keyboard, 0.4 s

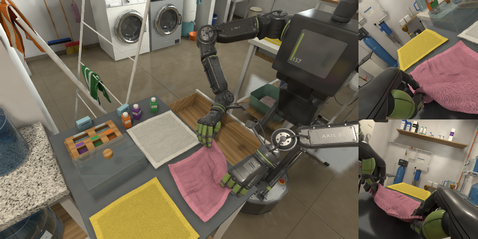R 153 603 489, -11 73 -67, -64 -57 -52, 0, tips 15 39 124, 22 50 126, 5 48 126, -12 46 122, -28 49 109. L 204 600 323, -16 99 1, 82 13 56, 0, tips 24 -54 117, 20 -68 125, 5 -38 120, -13 -50 121, -28 -51 109. Base. Camera 1495, 4 70 72, 100 -6 0

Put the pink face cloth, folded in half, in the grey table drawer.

R> a4 r13 s5 e1 L> a4 r22 s3 k2 j4
